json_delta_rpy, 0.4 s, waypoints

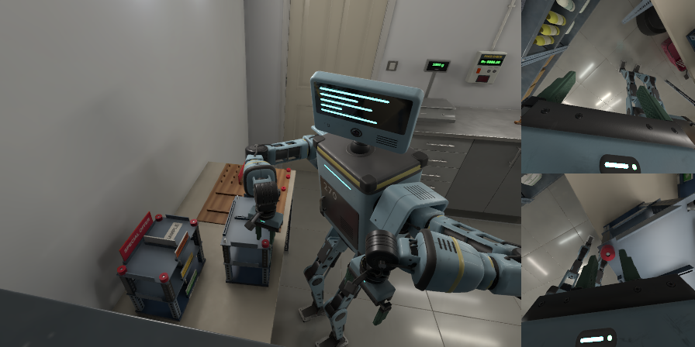R 436 59 280, 0 0 -100, 70 -71 0, 39. L 286 392 317, 0 0 -100, 0 -100 0, 110. Base. Camera 694 672 1032, -30 -76 -58, -93 37 0

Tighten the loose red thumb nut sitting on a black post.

{"right": {"position": {"x": 0.1, "y": 0.0, "z": -0.7}, "rotation": {"roll": 0.0, "pitch": 0.0, "yaw": 50.4}}, "left": {"position": {"x": 0.0, "y": 0.0, "z": -0.2}}}
